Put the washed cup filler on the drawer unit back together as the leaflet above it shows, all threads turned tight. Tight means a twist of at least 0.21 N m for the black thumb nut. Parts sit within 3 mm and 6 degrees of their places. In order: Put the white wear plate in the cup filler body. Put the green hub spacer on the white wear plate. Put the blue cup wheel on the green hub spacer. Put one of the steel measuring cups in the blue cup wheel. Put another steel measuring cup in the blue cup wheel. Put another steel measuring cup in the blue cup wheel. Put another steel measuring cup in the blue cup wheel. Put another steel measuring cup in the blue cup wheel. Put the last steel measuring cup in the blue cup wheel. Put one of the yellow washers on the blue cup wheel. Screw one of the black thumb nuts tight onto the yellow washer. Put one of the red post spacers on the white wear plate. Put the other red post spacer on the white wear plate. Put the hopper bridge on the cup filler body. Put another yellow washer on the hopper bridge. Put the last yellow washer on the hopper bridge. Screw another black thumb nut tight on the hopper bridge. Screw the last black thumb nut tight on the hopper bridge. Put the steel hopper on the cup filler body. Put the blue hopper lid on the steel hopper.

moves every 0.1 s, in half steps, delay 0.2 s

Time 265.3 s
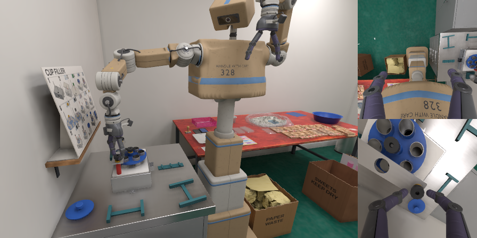C517 R437594418500600500580500440039t500472646i500527646e441498465 L589494446500600500403500474126t500575646i500426647e629426497

R501496504500384500500
R502496503500386500500
R504496505500386500500
R502496503498388501500
R502496503498384501500
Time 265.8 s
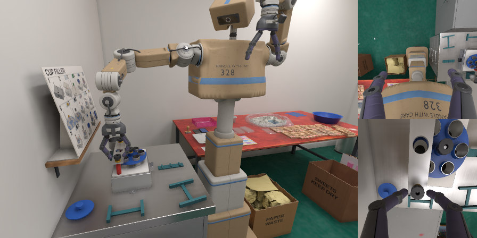C517 R437594418500600500592500538039t500472646i500527646e441498465 L589494446500600500403500474126t500575646i500426647e629426497

R502496503500384500500
R502496503500386500500
R502496503500386500500
R501496504498384501500
R501496504498392501500
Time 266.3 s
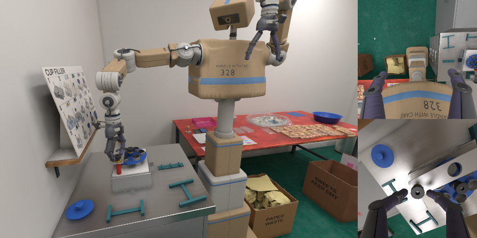C517 R437594418500600500517500599039t500472646i500527646e441498465 L589494446500600500403500474126t500575646i500426647e629426497

R501496504500430500500
R502496503
R504496502500496500500
R502496503t500504500i500496500
hold
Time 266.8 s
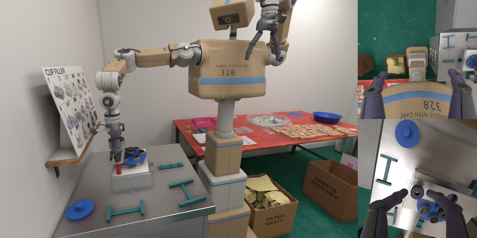C517 R437594418500600500447500584039t500472646i500527646e441497465 L589494446500600500403500474126t500575646i500426647e629426497

Rt500504500i500496500
Rt500504500i500496500
Rt500504500i500496500
Rt500504500i500496500
Rt500504500i500496500
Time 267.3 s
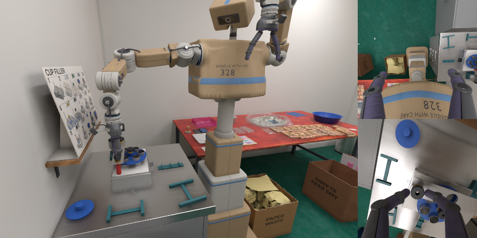C517 R437594418500600500446500584029t500477646i500523646e441497465 L589494446500600500403500474126t500575646i500426647e629426497

Rt500502500i500496499
Rt500507498i500488496
Rt500511496i500481493
R502496503500508500500t500512495
R502496503500546500500t500513495i500480492
R502496503498586501500
R502496503498610501500
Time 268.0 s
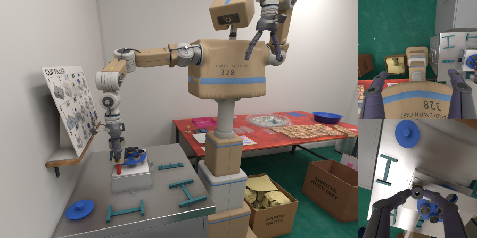C517 R437594418500600500451500587022t500480646i500519646e441498465 L589494446500600500403500474126t500575646i500426647e629426497

R502496503500614500500
R502496503500614500500
R502496503500616500500
R502496503500616500500
R502496503500614500500
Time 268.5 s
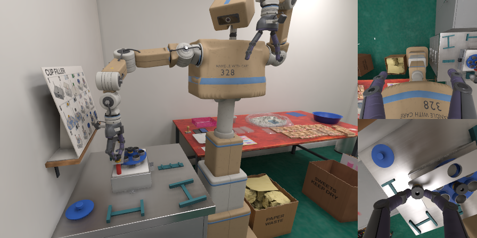C517 R437594418500600500544500590022t500480645i500519646e441498465 L589494446500600500403500474126t500575646i500426647e629426497

R502496503500616500500e501500494
R502496503500614500500
R502496503500614500500
R502496503500614500500
R502496503500614500500
